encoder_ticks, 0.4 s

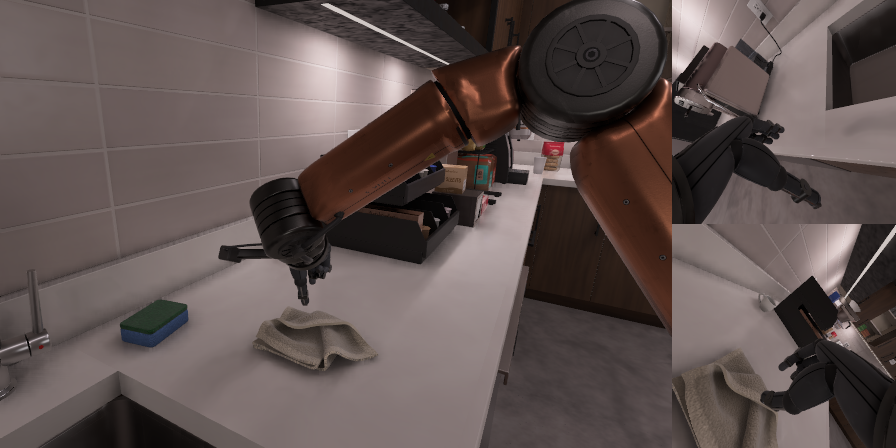R joints 31 15 -8 100 104 -67 -61, 291 -615 102, -12 -23 -97, -44 -86 26, 22, tips 13 16 105, 13 63 106, 6 37 62, -8 34 55. L joints -12 27 12 102 117 -39 -118, 537 51 121, 0 0 -100, -100 0 0, 81, tips 13 10 103, 18 -89 104, 3 -89 105, -11 -90 102. Torso joints 24. Camera 417 -61 372, -28 -92 -28, -96 28 3
2401,2216,1960,3187,3233,1285,1356,22,13,16,105,13,63,106,6,37,62,-8,34,55,1908,2352,2188,3203,3376,1607,707,81,13,10,103,18,-89,104,3,-89,105,-11,-90,102,24

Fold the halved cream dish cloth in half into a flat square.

2373,2231,1945,3284,3076,1277,1477,22,13,15,105,13,63,106,6,37,62,-8,34,55,1908,2353,2188,3203,3376,1607,707,81,13,10,103,18,-89,104,3,-89,105,-11,-90,102,24
